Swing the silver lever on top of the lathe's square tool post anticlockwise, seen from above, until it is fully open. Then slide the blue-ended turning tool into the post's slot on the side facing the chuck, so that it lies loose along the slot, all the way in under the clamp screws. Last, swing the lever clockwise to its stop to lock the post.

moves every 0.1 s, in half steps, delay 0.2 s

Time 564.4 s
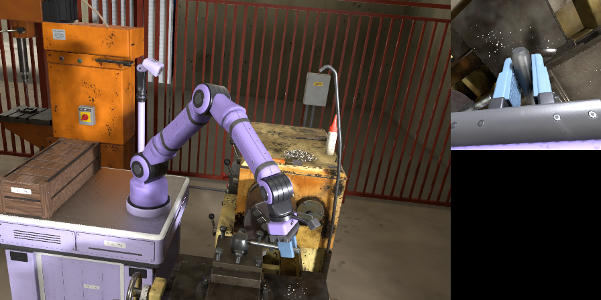C521 R554664484529594482445500416017e489578576

R447496455500546500500e520514502
R442496460497546501500
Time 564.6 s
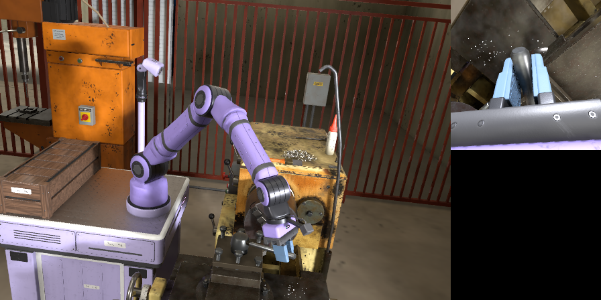C521 R550664479525594477432500427017e491580576

R440498465497546501500
R436498471499548502500
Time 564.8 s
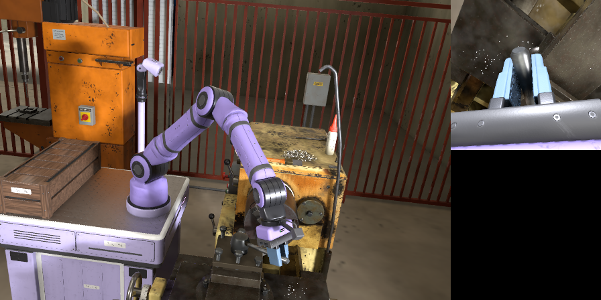C521 R545664474521594473420501440017e493581576

R434498476499548502500
R432498482499546502500
